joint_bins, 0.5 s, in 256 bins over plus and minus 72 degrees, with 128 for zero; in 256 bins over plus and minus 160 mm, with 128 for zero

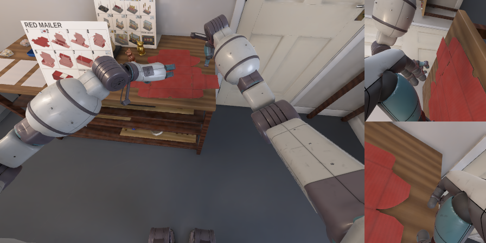R joints 83 12 -36 65 15 -80 39, 978 -126 820, -6 1 -100, 97 -24 -6, 30, tips 23 23 136, 24 93 135, 9 54 93. L joints 63 48 -40 119 43 -43 -37, 755 128 901, 75 3 -66, -18 97 -16, 96, tips 22 0 154, 30 -117 155, 6 -116 154. Torso joints 406. Base. Camera 216 2 1343, 54 2 -84, 3 -100 0

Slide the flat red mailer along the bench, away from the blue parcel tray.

126 128 128 126 127 131 128 64 128 128 128 128 128 128 128 128 128 143 124 108 108 155 148 80 207 128 128 128 128 128 128 128 128 128 128 128 128 128
